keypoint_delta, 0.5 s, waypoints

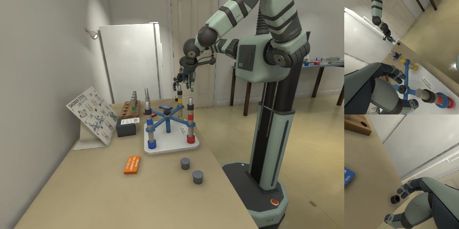R 21 384 1426, 0 100 0, -49 0 87, 46, tips 12 10 105, 20 69 106, 5 68 105, -9 34 55. L 77 199 772, 2 100 0, 14 -1 -99, 45, tips 13 -10 104, 20 -69 105, 5 -68 105, -8 -33 55. Base. Camera 521, -2 40 92, 100 5 0

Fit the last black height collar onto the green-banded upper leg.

R495568605464501497542501504t500501500i500499500m500499500r500500500 L500500500500500505501500496t500500500i500500500r500500500 B500500500
